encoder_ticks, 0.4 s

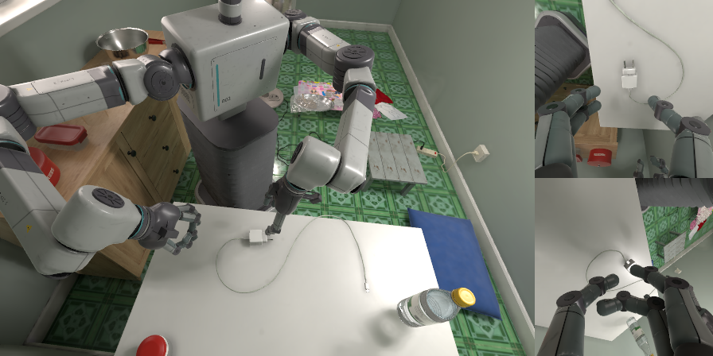R joints 24 98 -16 102 -53 79 74, 466 -392 160, 3 51 -86, -38 80 46, 0, tips 0 -15 141, 12 16 146, -12 -21 107. L joints 106 -9 -97 49 -64 83 14, 530 -217 127, -19 -23 -95, 74 -67 1, 66, tips 0 43 146, 12 -40 147, -12 -40 147. Torso joints 203. Camera 747 -425 697, -45 39 -80, 63 78 3
2316,3167,1865,3212,1448,2952,2892,0,0,-15,141,12,16,146,-12,-21,107,3257,1945,948,2608,1323,2987,2208,66,0,43,146,12,-40,147,-12,-40,147,203

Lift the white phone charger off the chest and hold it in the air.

2325,3145,1799,3192,1487,2926,2794,0,0,-14,140,12,16,146,-12,-21,106,3204,1920,930,2578,1314,2931,2263,73,0,46,146,12,-44,146,-12,-44,146,203
